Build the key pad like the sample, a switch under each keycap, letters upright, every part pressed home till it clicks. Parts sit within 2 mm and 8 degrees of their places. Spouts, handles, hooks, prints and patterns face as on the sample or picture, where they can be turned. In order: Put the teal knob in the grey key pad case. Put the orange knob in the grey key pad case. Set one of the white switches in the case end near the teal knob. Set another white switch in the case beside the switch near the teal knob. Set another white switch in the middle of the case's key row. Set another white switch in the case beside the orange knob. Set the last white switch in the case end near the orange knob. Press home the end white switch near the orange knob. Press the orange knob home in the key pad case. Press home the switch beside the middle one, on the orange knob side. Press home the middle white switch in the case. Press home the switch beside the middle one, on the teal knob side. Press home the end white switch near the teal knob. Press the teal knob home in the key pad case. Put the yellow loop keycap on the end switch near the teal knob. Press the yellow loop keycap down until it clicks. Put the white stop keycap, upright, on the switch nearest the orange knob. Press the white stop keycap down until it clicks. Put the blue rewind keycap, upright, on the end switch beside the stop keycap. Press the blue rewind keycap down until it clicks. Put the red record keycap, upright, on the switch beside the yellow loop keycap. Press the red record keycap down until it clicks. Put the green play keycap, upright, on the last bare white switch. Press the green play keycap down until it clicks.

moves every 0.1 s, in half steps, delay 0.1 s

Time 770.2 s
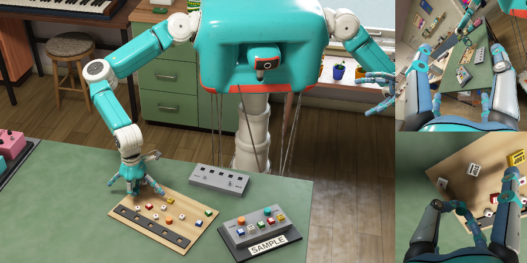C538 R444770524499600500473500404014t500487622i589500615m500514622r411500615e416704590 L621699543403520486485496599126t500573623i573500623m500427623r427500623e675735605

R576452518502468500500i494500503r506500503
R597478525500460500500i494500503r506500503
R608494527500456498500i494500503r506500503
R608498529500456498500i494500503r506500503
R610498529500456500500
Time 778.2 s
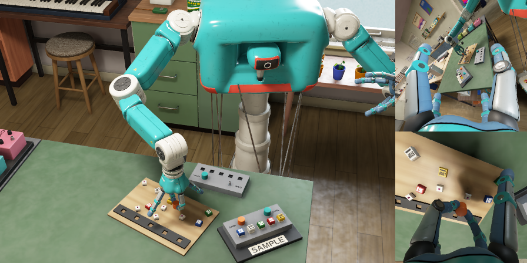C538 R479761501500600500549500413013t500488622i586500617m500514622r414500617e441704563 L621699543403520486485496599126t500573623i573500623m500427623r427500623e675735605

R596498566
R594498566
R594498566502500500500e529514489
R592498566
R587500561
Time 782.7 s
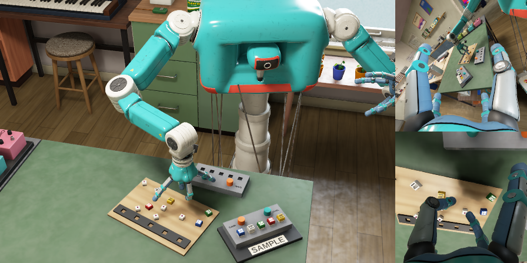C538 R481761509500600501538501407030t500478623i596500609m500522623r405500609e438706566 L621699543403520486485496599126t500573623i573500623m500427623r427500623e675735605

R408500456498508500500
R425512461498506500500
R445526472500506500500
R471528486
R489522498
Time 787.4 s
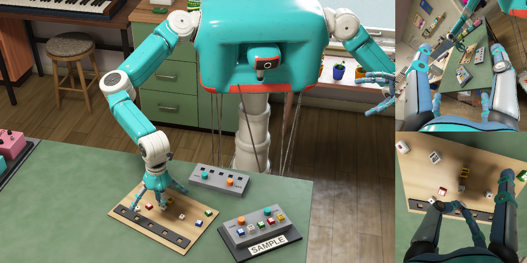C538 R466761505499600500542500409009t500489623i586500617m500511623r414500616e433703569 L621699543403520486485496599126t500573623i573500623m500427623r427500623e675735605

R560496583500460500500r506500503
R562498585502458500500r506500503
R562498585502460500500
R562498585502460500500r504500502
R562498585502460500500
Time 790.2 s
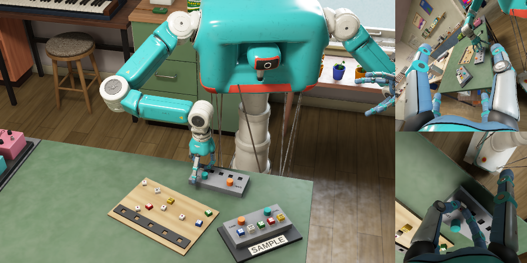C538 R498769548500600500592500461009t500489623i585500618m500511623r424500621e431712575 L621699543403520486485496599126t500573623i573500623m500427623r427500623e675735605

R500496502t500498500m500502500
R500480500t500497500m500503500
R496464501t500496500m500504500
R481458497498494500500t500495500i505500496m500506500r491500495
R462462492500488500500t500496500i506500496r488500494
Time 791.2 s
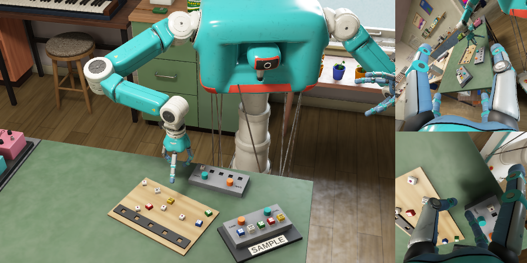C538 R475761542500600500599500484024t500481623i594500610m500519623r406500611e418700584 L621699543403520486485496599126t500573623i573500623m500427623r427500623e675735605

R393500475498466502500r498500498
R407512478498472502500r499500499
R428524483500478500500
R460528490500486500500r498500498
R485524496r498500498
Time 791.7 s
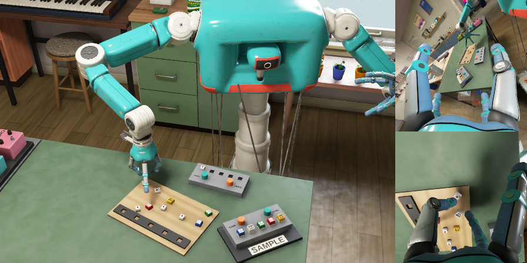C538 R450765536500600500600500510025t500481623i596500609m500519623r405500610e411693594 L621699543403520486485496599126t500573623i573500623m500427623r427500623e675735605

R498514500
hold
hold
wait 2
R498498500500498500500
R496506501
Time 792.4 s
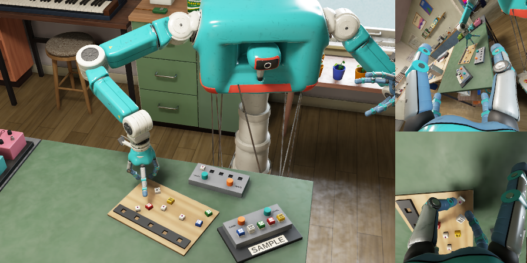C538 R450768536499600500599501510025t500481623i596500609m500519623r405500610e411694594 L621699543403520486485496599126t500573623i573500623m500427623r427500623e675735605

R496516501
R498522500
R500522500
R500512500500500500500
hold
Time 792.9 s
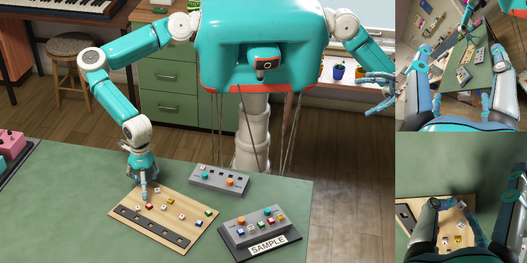C538 R449772536499600500599501511025t500481623i596500609m500519623r405500610e412696594 L621699543403520486485496599126t500573623i573500623m500427623r427500623e675735605

R500498502
hold
Rt500504500m500496500
Rm500495500
Rt500505500m500495500
Rt500505500m500495500
Rt500505500m500495500
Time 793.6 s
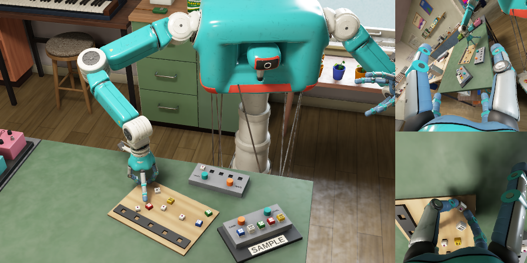C538 R449773536500600500599500511017t500485623i596500609m500515623r405500610e412697594 L621699543403520486485496599126t500573623i573500623m500427623r427500623e675735605

Rt500505500m500495500
Rt500501500m500498499
Rt500503498i499500501m500493496r499500499
Rt500506496i496500503m500489494r502500502
Rt500507496i495500504r505500504
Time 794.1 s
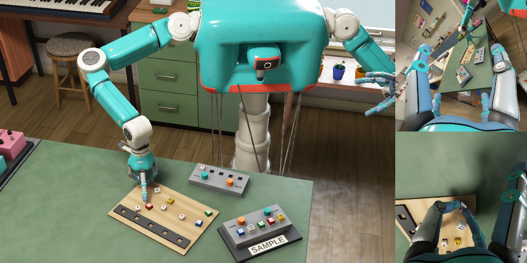C538 R449773536500600500599500511010t500488624i596500609m500512623r405500610e412697594 L621699543403520486485496599126t500573623i573500623m500427623r427500623e675735605

R500494500t500507496i495500504r507500505
R500480500i495500504r506500505
R504464501i495500504r506500504
R521446505500506500500i494500504r506500504
R544438509500512500500i494500504
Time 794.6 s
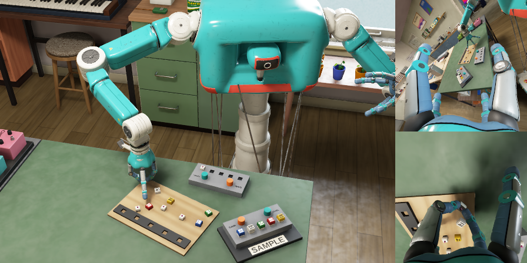C538 R450769536500600500599500511009t500489623i589500615m500511623r413500616e411695594 L621699543403520486485496599126t500573623i573500623m500427623r427500623e675735605

R573456513500520500500i494500504r504500502
R598482517500526500500i494500503
R608496519502528500500i496500502r503500501
R608498519502528498500r504500502e542534447
R608496517500528498500i497500501r504500502
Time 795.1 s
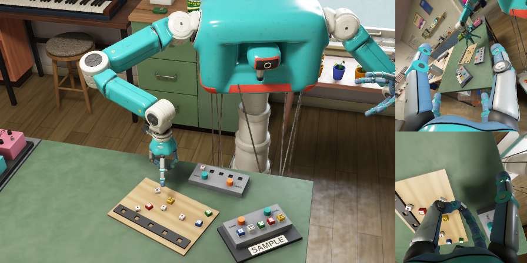C538 R473761540500600501599500490009t500489623i580500620m500511623r420500620e418699584 L621699543403520486485496599126t500573623i573500623m500427623r427500623e675735605

R608496519500530500500
R606498519500530500500i497500501r503500501
R600502516500526500500
R577514514500520498500
R550526508500514498500
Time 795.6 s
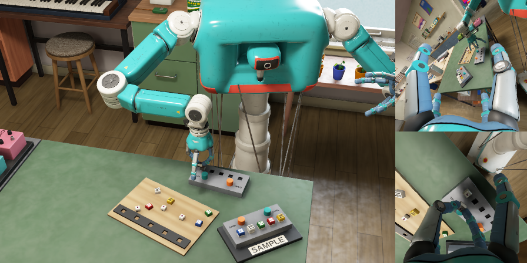C538 R499761544500600500594500467009t500489623i576500621m500511623r425500622e432707572 L621699543403520486485496599126t500573623i573500623m500427623r427500623e675735605

R523528504
R507524503500502500500
hold
R498502500
hold
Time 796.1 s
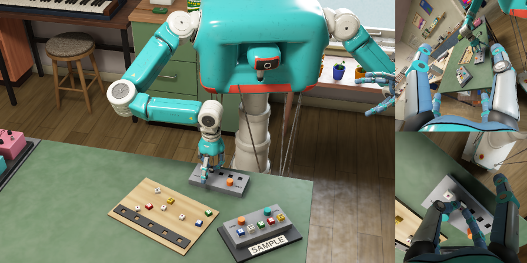C538 R505767545500600500592500461009t500489623i576500621m500511623r425500622e437713570 L621699543403520486485496599126t500573623i573500623m500427623r427500623e675735605

R500498502
R500498502
R500500502
R502502500500502500500
R502504500
R500504502
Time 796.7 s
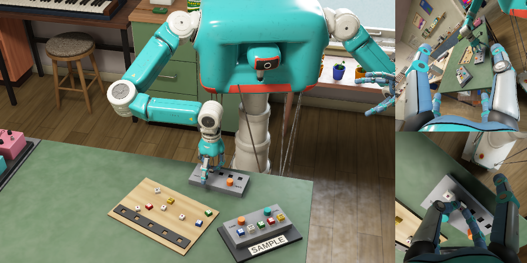C538 R506768545501600500592500460009t500489623i576500621m500511623r425500622e437713570 L621699543403520486485496599126t500573623i573500623m500427623r427500623e675735605

R500504502
R500506502
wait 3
R500500500t500503499m500495498
Rt500499500m500499500
Rt500498500m500502500
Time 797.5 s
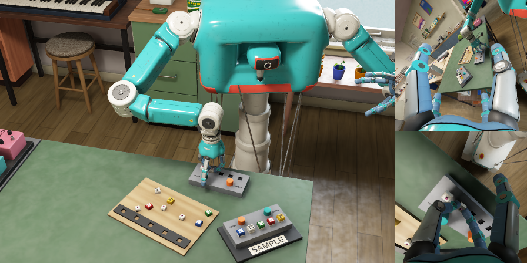C538 R506769545500600500592500460010t500488623i576500621m500511623r425500622e437714571 L621699543403520486485496599126t500573623i573500623m500427623r427500623e675735605

R498496500t500498500m500503500
R498484502t500497500m500504500
R498468500
R491458493t500498500i508500496m500503500r492500496
R481456481500502500500i514500492r486500492
R457472460500504500500t500499500i514500492r486500492
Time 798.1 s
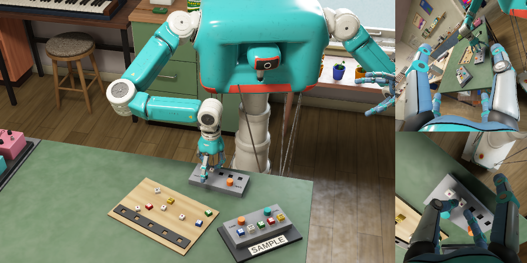C538 R505764544500600500592500460018t500484623i578500621m500515623r424500621e436711570 L621699543403520486485496599126t500573623i573500623m500427623r427500623e675735605

R438488441500504500500i512500492r487500491
R426496433500506500500t500499500i508500494r491500493
R423498427500506500500r494500495
R421498428500506502500
R424496429498506500500
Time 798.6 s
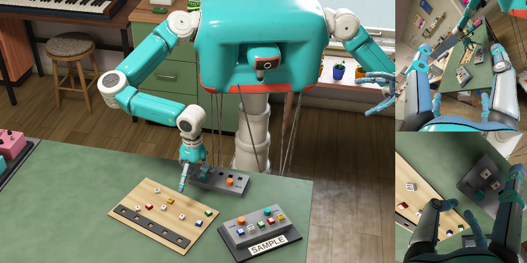C538 R489761529500600501590500456020t500483623i595500610m500517623r406500610e430705572 L621699543403520486485496599126t500573623i573500623m500427623r427500623e675735605

R424496429498506500500i501500499r499500499
R426502433500506500500
R438514443
R457528458498502502500r499500500
R476528478498502502500i502500498
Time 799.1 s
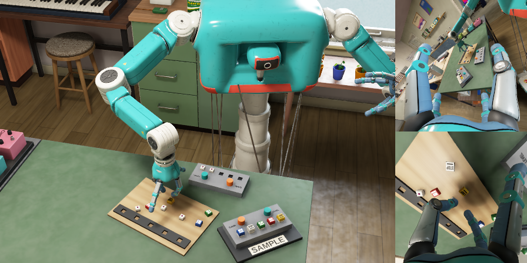C538 R468763510500600501588500452020t500483623i595500610m500517623r404500608e431703571 L621699543403520486485496599126t500573623i573500623m500427623r427500623e675735605

R491522493
hold
R500502502
hold
hold
Rt500498500m500503500
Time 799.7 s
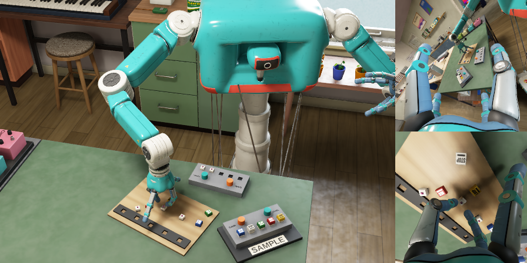C538 R466768508500600501587501451020t500483623i595500610m500517623r404500608e432704571 L621699543403520486485496599126t500573623i573500623m500427623r427500623e675735605

R501500504
R501506504m500502500
R500516502
R502522500500500498500
R502522500
R500512502
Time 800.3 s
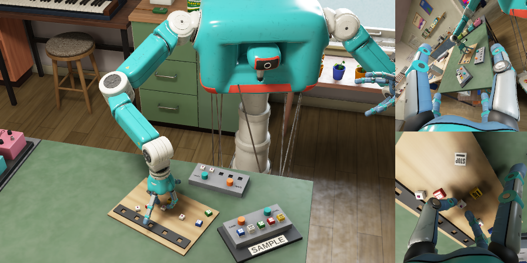C538 R466771508500600501587500451024t500481623i595500610m500519623r404500608e432706571 L621699543403520486485496599126t500573623i573500623m500427623r427500623e675735605

hold
hold
hold
R500496500t500504500i501500499m500495500
R500496498
Rt500504500m500495500
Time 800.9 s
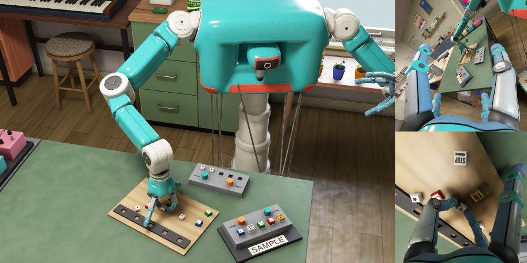C538 R466773508500600501587500451021t500483623i595500610m500517623r404500608e432707571 L621699543403520486485496599126t500573623i573500623m500427623r427500623e675735605

Rt500504500i502500498m500495500
Rt500504500m500495500
Rt500504500m500495500
Rt500501500m500498499
Rt500503498i501500499m500493496r501500501
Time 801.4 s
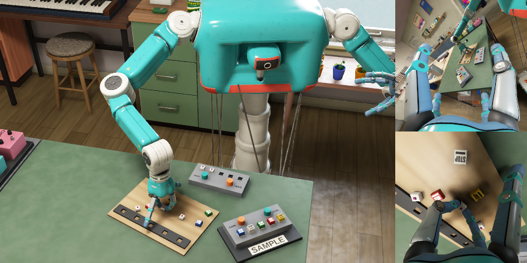C538 R466773508500600501587500451011t500488624i594500611m500512624r404500608e433707571 L621699543403520486485496599126t500573623i573500623m500427623r427500623e675735605

Rt500507496i498500501m500489494r504500504
R498494502i495500504m500490495r505500505
R498480502i495500504r506500505
R503462504i496500503r506500505
R521444515r506500504
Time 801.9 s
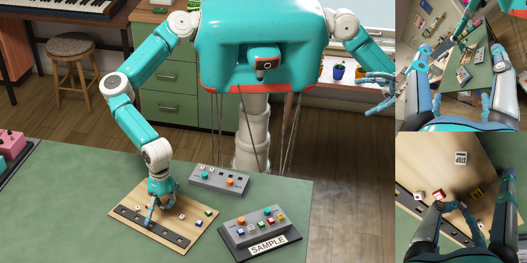C538 R466770508500600501587500451009t500488623i588500616m500511623r410500614e432706571 L621699543403520486485496599126t500573623i573500623m500427623r427500623e675735605

R539438530500498500500i498500501r504500503
R562456547500496500500e494484499
R581482560500494500500i499500501r503500502
R590496567500494500500i496500502r501500501
R592498566500494500500
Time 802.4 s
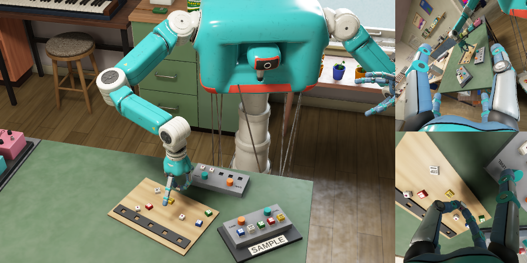C538 R483761520500600500589500454009t500488623i585500618m500511623r415500618e431703571 L621699543403520486485496599126t500573623i573500623m500427623r427500623e675735605

R592498566500494500500
R592498566500494500500i497500502
R589500565500494500500i496500502
R583502562500494500500
R565514548i499500500
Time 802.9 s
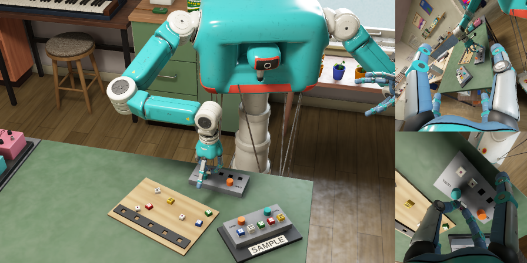C538 R505761536500600499591500459009t500488623i579500621m500511623r416500618e438708567 L621699543403520486485496599126t500573623i573500623m500427623r427500623e675735605

R541526530502498500500i499500500
R519530515i498500501
R505524505
R500514502
hold
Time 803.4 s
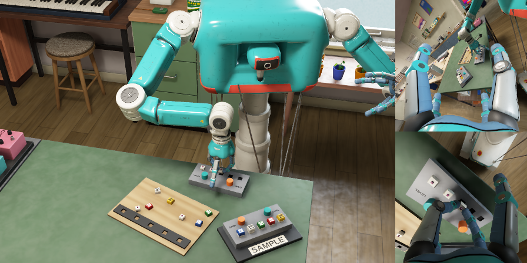C538 R513768541500600500592500460009t500488623i576500622m500511623r416500618e445714565 L621699543403520486485496599126t500573623i573500623m500427623r427500623e675735605

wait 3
R500498500498498500500
hold
R500500500
R500502500
R500506502
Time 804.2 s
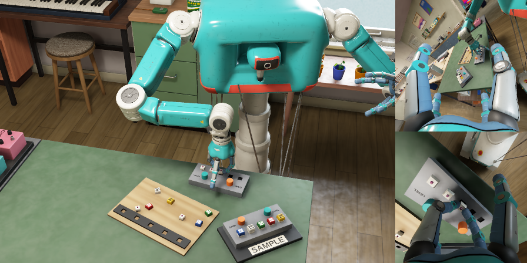C538 R513768541500600499592500461009t500488623i576500622m500511623r416500618e445714566 L621699543403520486485496599126t500573623i573500623m500427623r427500623e675735605

R500506502
hold
hold
hold
R498498500
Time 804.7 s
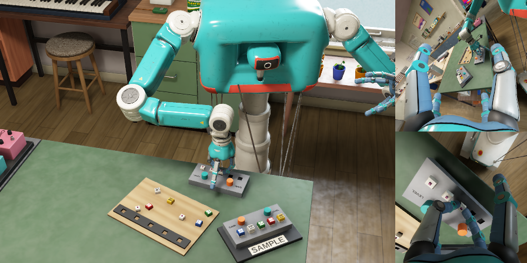C538 R513769541500600499592500461009t500488623i576500622m500511623r416500618e445715566 L621699543403520486485496599126t500573623i573500623m500427623r427500623e675735605

R498494500502500500500
R498494498504500499500
R500494498508500497500
R500496500513500494500
R498496498517500491500
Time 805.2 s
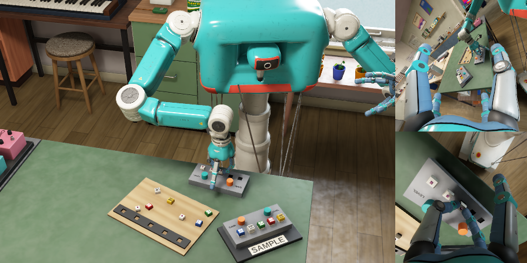C538 R513768541501600504592500461009t500488623i576500622m500511623r416500618e445714566 L621699543403520486485496599126t500573623i573500623m500427623r427500623e675735605

R498498498515500494500
R500498500512500496500
R500498502
hold
hold
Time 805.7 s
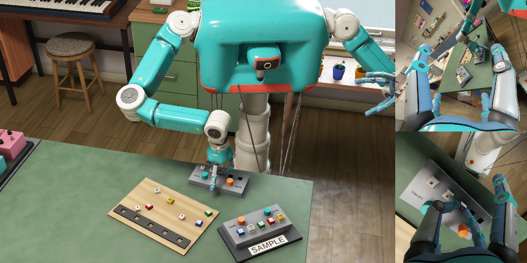C538 R513768541505599514592500461009t500488623i576500622m500511623r416500618e445715566 L621699543403520486485496599126t500573623i573500623m500427623r427500623e675735605

R500496502496500501500
R500496502486500504500
R501498504485500506500
hold
R500500502
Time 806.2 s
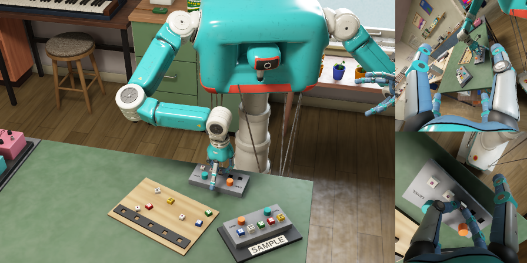C538 R513768541503600507592500461009t500488623i576500622m500511623r416500618e444714566 L621699543403520486485496599126t500573623i573500623m500427623r427500623e675735605

R500504500
R500506500
hold
hold
hold
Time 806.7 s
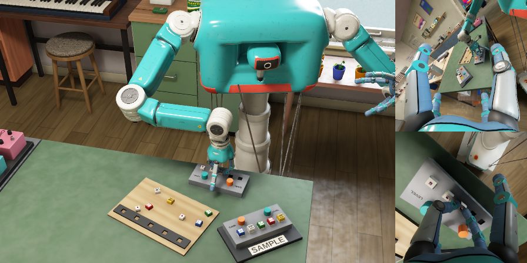C538 R513769541503600507592500461009t500488623i576500622m500511623r416500618e445715566 L621699543403520486485496599126t500573623i573500623m500427623r427500623e675735605

R500500502t500504498m500496498
Rt500499500m500499500
Rt500498500m500501500
R500496500t500497500m500503500
R500482502t500497500m500503500
R498468500
R489458496500504500500t500499500i508500496m500503500r496500497
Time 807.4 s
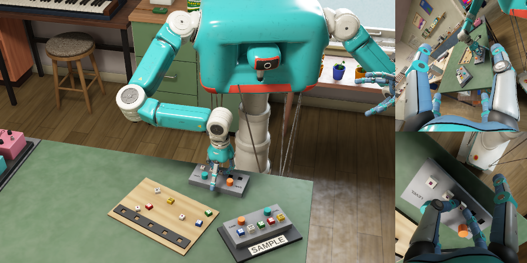C538 R513768541502600507592500461015t500485623i576500622m500513623r416500618e445714566 L621699543403520486485496599126t500573623i573500623m500427623r427500623e675735605

R476458490498510500500i512500493r492500494
R450472478498520500500i514500491r494500496
R426488465498530500500i513500491
R410498458498536502500i510500493r493500494
R408498456498538502500i506500495r496500496
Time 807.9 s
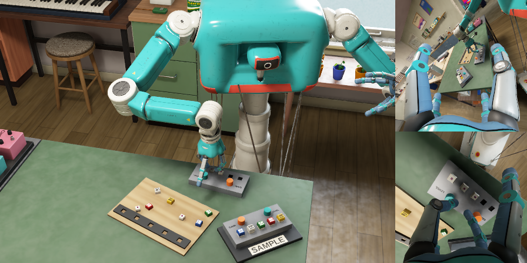C538 R503761536503600505586500449018t500484623i590500614m500516623r410500614e437709568 L621699543403520486485496599126t500573623i573500623m500427623r427500623e675735605

R408496456498538502500r495500495
R406498454498538502500i502500498
R408498456496536503500i502500498r497500498
R408498456496536503500
R410496456498536502500
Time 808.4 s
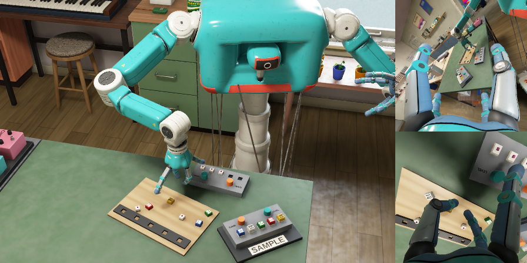C538 R475761523502600502560500420019t500484623i594500611m500516623r403500608e425704577 L621699543403520486485496599126t500573623i573500623m500427623r427500623e675735605

R408496454498538502500
R408498454498538502500i502500498
R412502457498536502500e496486499
R430514467498528502500
R448526476498520502500i502500498
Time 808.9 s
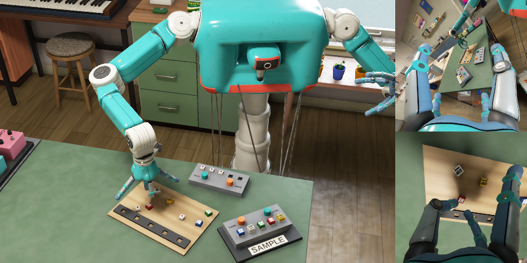C538 R453761512501600501533500406019t500484623i593500612m500516623r404500608e424702578 L621699543403520486485496599126t500573623i573500623m500427623r427500623e675735605

R472528488498512502500
R491522495i504500496
R500510500
hold
hold
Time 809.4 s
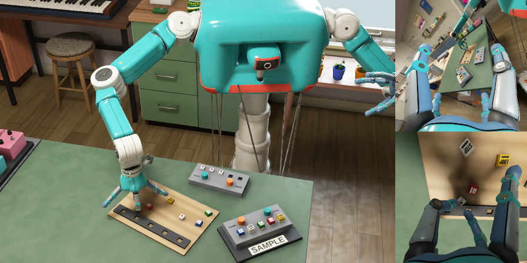C538 R446768508500600500523500403019t500484623i592500612m500516623r404500608e425704577 L621699543403520486485496599126t500573623i573500623m500427623r427500623e675735605

Rt500497500m500503500
R500498502
R500506500
R500516500502498500500
R500522502
R500522502500500500500
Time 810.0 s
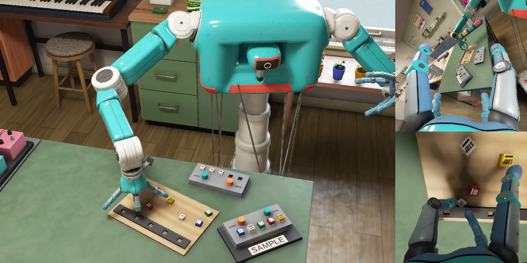C538 R446771508500600501524501403024t500481623i592500612m500519623r404500608e426705577 L621699543403520486485496599126t500573623i573500623m500427623r427500623e675735605

R500514502
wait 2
Rt500503500m500496500
Rt500504500m500495500
Rt500504500
Rt500504500m500495500
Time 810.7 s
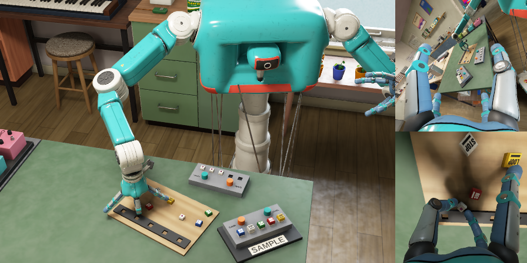C538 R446773508500600501524500403020t500484623i592500612m500517623r404500608e426706577 L621699543403520486485496599126t500573623i573500623m500427623r427500623e675735605

Rt500504500m500495500
Rt500504500m500495500
Rt500504500m500494500
Rt500502498i504500497m500495497
Rt500506496i501500499m500490494r503500502
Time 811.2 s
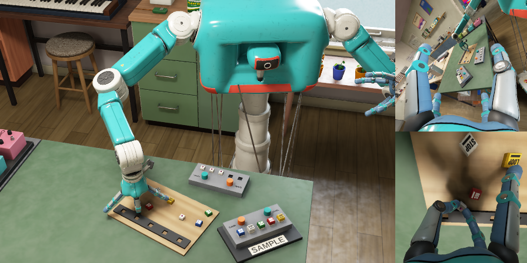C538 R446773508500600501524501403010t500488624i592500612m500512624r404500608e426706577 L621699543403520486485496599126t500573623i573500623m500427623r427500623e675735605

Ri497500502m500490493r506500505
R500494502t500508497i495500504m500490495
R500480502i495500504r505500504
R504462501i495500504m500491496r505500504
R520446509500494500500i494500504m500490495r506500504
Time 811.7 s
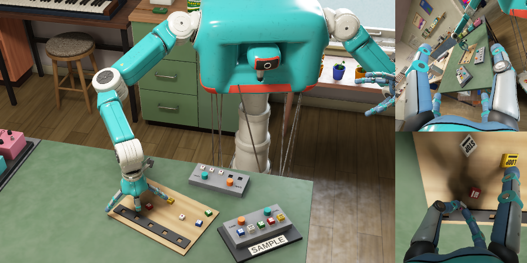C538 R446769508500600501524501403009t500489623i588500615m500511623r411500614e425705577 L621699543403520486485496599126t500573623i573500623m500427623r427500623e675735605

R541438518500484500500
R570454529500474500500r505500503
R591480538500468500500i497500502r506500503
R602496542500464500500i496500502r506500503
R602498542500462500500
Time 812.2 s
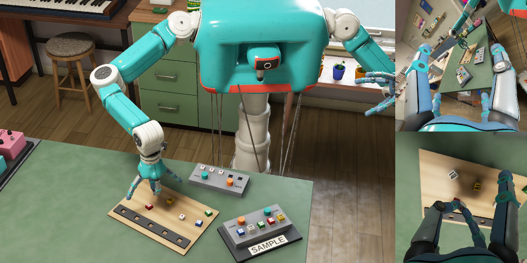C538 R463761515500600500543500410009t500489623i583500619m500511623r418500619e425702577 L621699543403520486485496599126t500573623i573500623m500427623r427500623e675735605

R602498544500462500500i498500501r505500503
R602498542502464500500i498500501
R602498542502464500500e538510470
R604498542500464500500
R602498542500464498500
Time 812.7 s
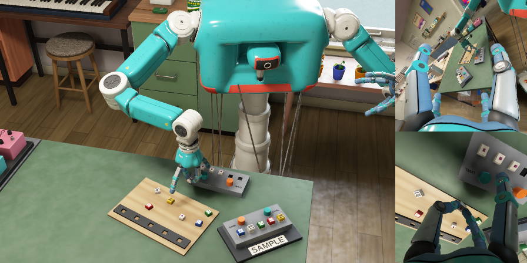C538 R490761526499600500571501430009t500489623i579500621m500511623r424500622e432706571 L621699543403520486485496599126t500573623i573500623m500427623r427500623e675735605

R602498542500462498500
R598498543500464500500i498500501r499500499
R594500540500466500500
R572514529500474500500
R546526519500484500500r501500500
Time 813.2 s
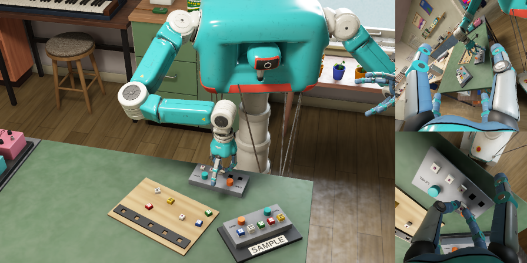C538 R518762537499600500591501458009t500489623i577500621m500511623r424500621e450711561 L621699543403520486485496599126t500573623i573500623m500427623r427500623e675735605

R520528509
R505524505500498498500
R500512502
R500502500500500500500
R500498500
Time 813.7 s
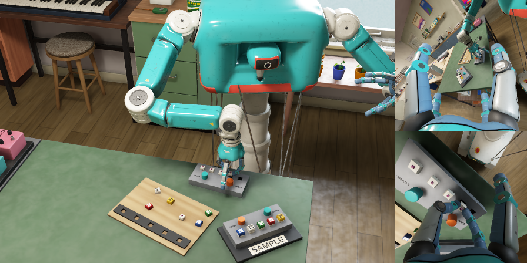C538 R521767538500600500592500461009t500489623i577500622m500511623r425500622e452714562 L621699543403520486485496599126t500573623i573500623m500427623r427500623e675735605

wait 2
R498498502
R500500502
R500500502
R500502502
R500504502
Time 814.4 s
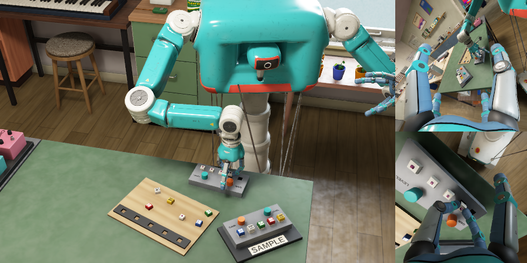C538 R521768538500600500592500461009t500489623i577500622m500511623r425500622e452714562 L621699543403520486485496599126t500573623i573500623m500427623r427500623e675735605

R500506502
R500504502
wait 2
R500500500t500503498m500495497
Rt500499500m500499500
Rt500499500m500502500
